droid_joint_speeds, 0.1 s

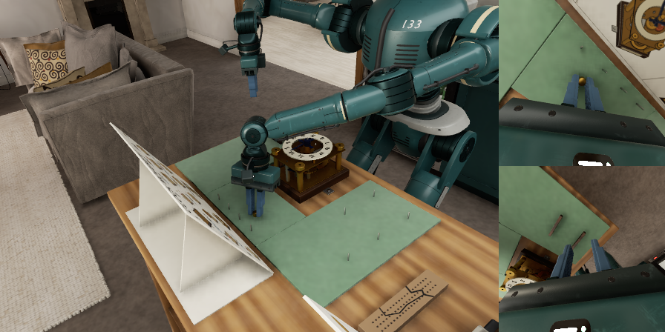R joints 116 66 -108 117 -78 91 -90, 389 -288 170, -1 0 -100, -64 -77 0, 33. L joints 88 -3 -111 40 -87 71 -105, 626 38 17, 18 10 -98, 50 -86 0, 13. Torso joints 349. Base. Camera 976 634 621, -42 -72 -56, -82 56 -10

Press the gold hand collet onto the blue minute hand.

[0.00, 0.00, 0.00, 0.00, 0.00, 0.00, 0.00, 0.70, 0.31, 0.22, 0.07, 0.53, 0.03, 0.15, 0.06, 1.00, 0.001, 0.000, 0.000, 0.00]
